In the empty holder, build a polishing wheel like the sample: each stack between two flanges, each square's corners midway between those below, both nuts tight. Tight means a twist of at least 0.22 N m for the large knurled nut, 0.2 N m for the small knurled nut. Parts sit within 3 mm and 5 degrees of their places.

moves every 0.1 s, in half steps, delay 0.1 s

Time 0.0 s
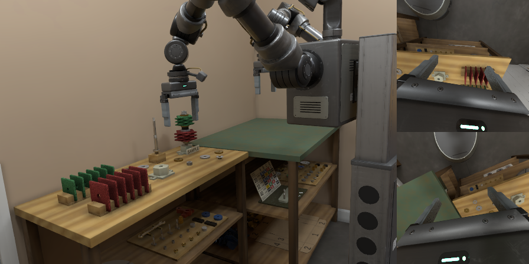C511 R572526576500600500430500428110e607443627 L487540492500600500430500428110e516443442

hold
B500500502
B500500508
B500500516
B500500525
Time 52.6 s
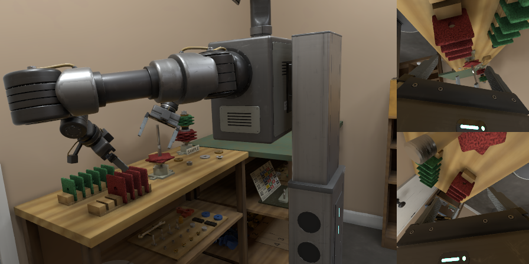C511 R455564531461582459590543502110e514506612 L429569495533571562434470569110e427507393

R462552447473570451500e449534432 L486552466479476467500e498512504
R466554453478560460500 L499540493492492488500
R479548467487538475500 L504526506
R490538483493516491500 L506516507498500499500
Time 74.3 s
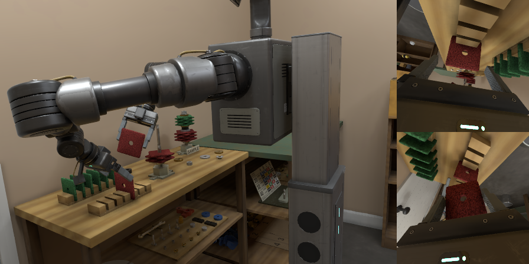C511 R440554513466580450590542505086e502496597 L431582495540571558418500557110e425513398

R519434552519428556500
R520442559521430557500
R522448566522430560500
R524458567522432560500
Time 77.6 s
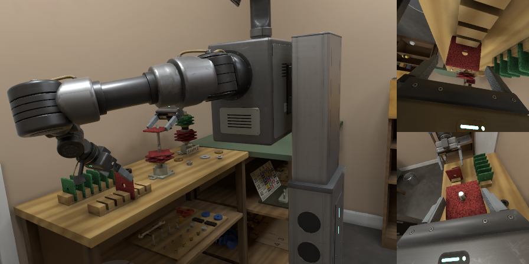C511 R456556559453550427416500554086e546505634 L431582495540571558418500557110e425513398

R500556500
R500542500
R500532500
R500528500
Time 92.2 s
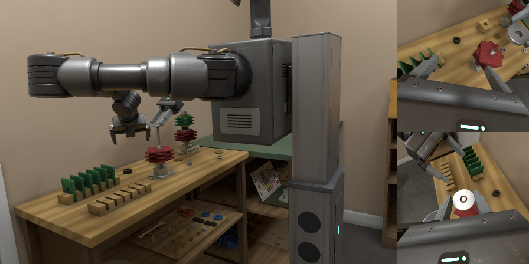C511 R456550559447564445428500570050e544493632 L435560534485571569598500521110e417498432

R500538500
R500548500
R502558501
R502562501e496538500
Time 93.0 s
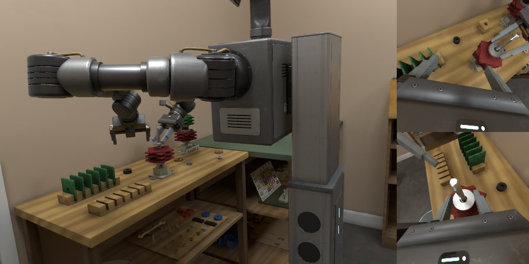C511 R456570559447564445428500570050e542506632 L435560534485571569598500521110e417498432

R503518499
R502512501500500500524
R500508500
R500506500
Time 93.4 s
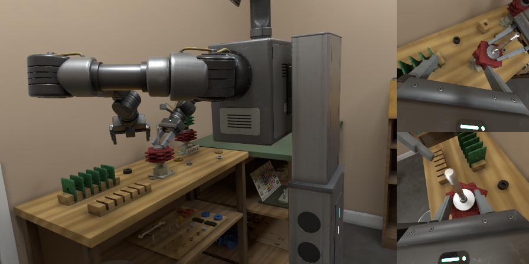C511 R456573559447564445428500570068e542508632 L435560534485571569598500521110e417498432

hold
hold
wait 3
R504484502
R508464508500500500486
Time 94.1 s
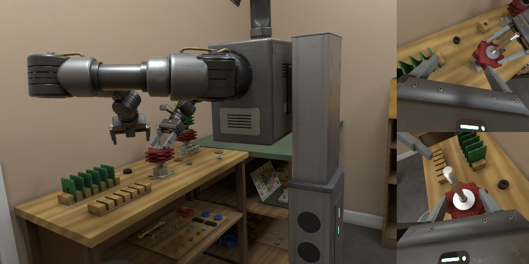C511 R456573559447564445428500570074e542508632 L435560534485571569598500521110e417498432

R511432516
R512404523
R505388528e531422509
R490388533
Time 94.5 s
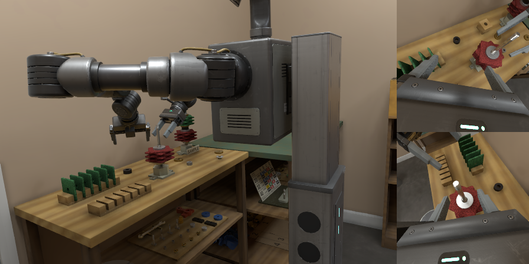C511 R458557563446564445429500570060e548495634 L435560534485571569598500521110e417498432

R452426536
R417476536
R401532527
R404572520
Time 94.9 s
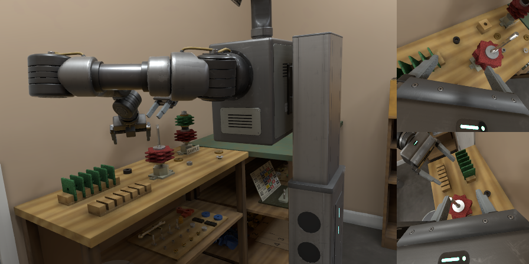C511 R449544570447564445428500570060e544490632 L436560534485571569598500521110e417498432

R414596513
R422606510
R430610507
R435614505
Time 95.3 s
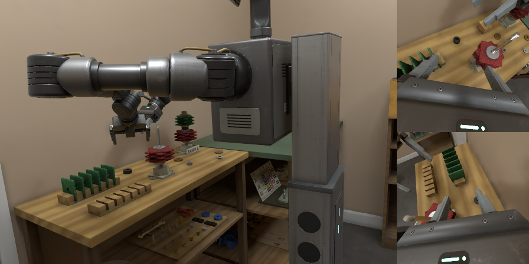C511 R430562573447564445428501569060e528501624 L435560534485571569598500521110e417498432

R446608505
R457600503
R475574502
R489550500
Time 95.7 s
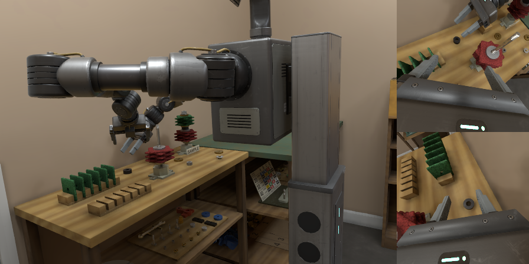C511 R417586574447564445428501569060e514518611 L435560534485571569598500521110e417498432

R498530499
R500518500
hold
hold
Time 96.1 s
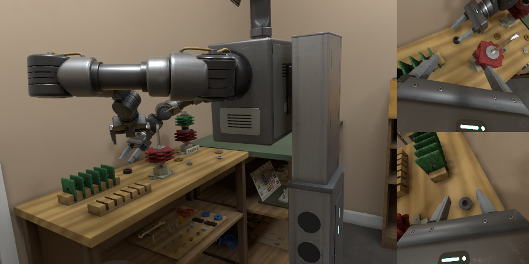C511 R416592574447564445428500570060e514521609 L435560534485571569598500521110e417498432

R500500500
hold
R500504500
R501524498
R501544498
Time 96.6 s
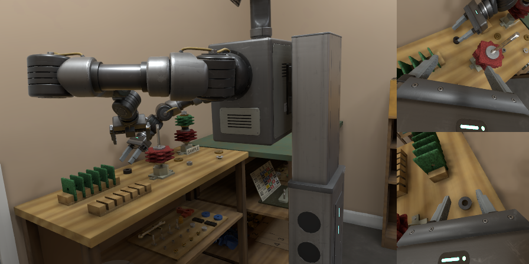C511 R416592574447564445428500570060e513522609 L435560534485571569598500521110e417498432

R503544499
R502532501
R501520498
R501512498500500500472
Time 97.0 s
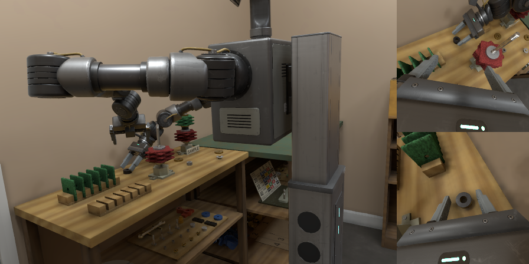C511 R416601574447564445428500570060e513527606 L435560534485571569598500521110e417498432

R500506500
hold
hold
hold
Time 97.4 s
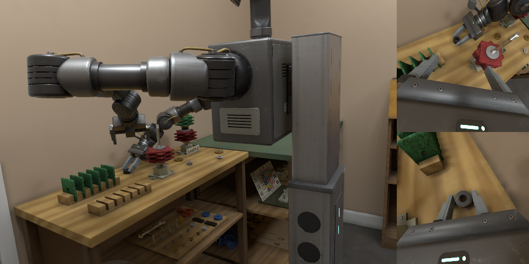C511 R416603574447564445428500570037e512529605 L435560534485571569598500521110e417498432

hold
hold
R502484501
R504464500500498500500
R517432496500490500500
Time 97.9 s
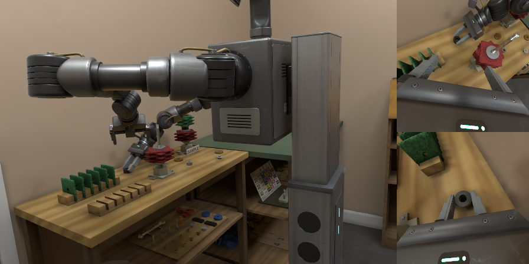C511 R416601574447564445428500570037e513528606 L435560534485571569598500521110e417498432

R532404492501482498500
R546386489503476499500
R558380486501474498500
R565382485500472500500
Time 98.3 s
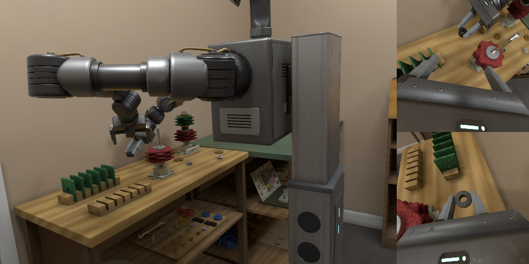C511 R424580572455566440420499559037e516514614 L435560534485571569598500521110e417498432

R568382484500472500500e538410529
R571388481498472499500e539412526
R579388478498470499500
R585396474498470499500
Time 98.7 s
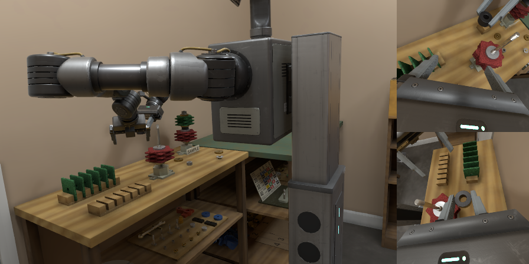C511 R439555568468565432409499542037e525495621 L435560534485571569598500521110e417498432

R585412469498472499500
R568454468498480499500
R543498471498488499500
R519518480
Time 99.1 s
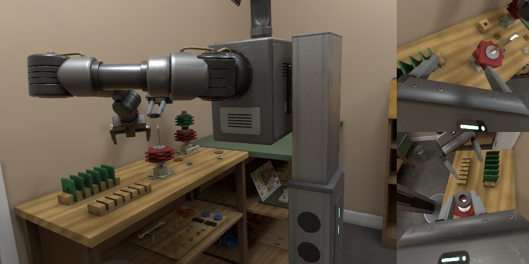C511 R455541562479565427404500527037e534483625 L436560534485571569598500521110e417498432

R507518490498498499500
R502512494
R502508496
hold
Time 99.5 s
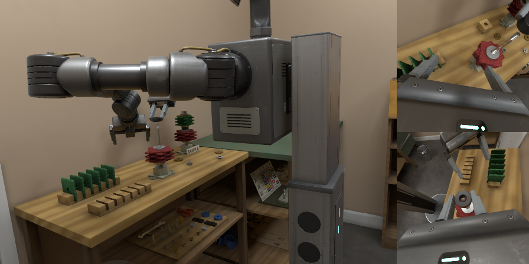C511 R456545560481564426403500525037e534485626 L435560534485571569598500521110e417498432

hold
hold
R501504494
R502510490
R501512492
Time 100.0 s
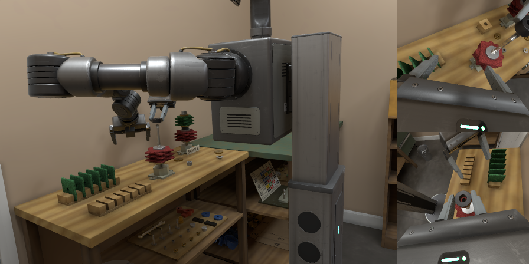C511 R457547559481564426403500525037e533486626 L435560534485571569598500521110e417498432

R502510496
R501510498
R500510500
R500514500
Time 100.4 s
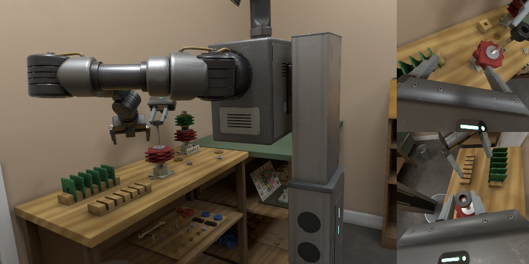C511 R457549558481564426403500525037e533487626 L435560534485571569598500521110e417498432

R500522500
R500532500
R500542500
R502556501
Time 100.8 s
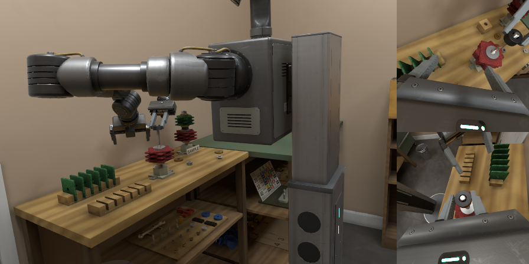C511 R456556558481564426403500525037e532491626 L435560534485571569598500521110e417498432

R502562501
R500554500
R500538500
R500524500
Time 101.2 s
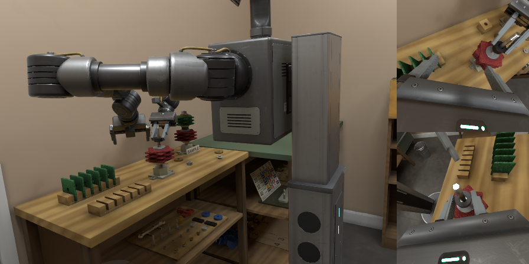C511 R456566558481564426403500525037e530497625 L435560534485571569598500521110e417498432

R503514499500500500523
R502508501
R500504500
R500502500
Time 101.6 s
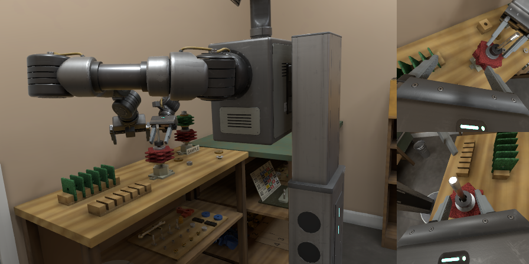C511 R457570558481564426403500525060e530499625 L435560534485571569598500521110e417498432

hold
R500500500
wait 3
R502486505500500500508 L502486501500494496500
R509472515 L503472503499486487460
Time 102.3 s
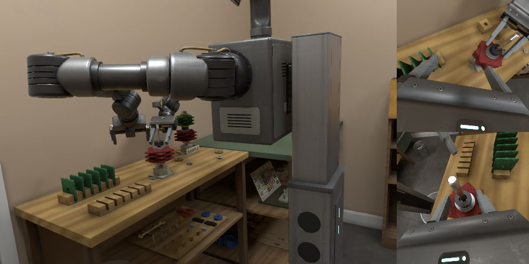C511 R457570558481564426403500525060e530500625 L435560534485571569598499522110e417498432

R530466541500504500500 L508466508496468470460
R553468569502510501500 L512468512495450452460
R571478589502516501500 L516472518493438445460e511442555
R579494595500518500500e610486543 L518478523492430442500
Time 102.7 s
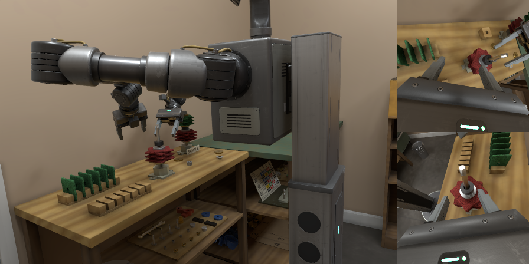C511 R466563572475565428405500532068e545495633 L438553536487578562579471553066e418486440

R581506596501518498500 L519482526490426441500
R579512595501518498500 L521486527491424444500
R581518596501518498500 L521492527490420448500
R582522594500518500500 L523494527488418451500
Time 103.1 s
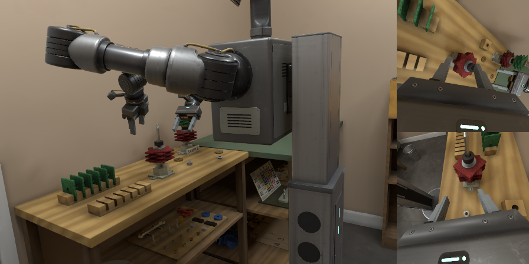C511 R484565593466566433411500545068e570495640 L442550542489586549521454586055e421479455

R582526594500518500500 L524498530489416454500
R580530593500518500500 L526502531490416458500
R578534592500518500500 L525506528489414460500e529486569
R579540590500518500500 L523508527488414462500e535474565
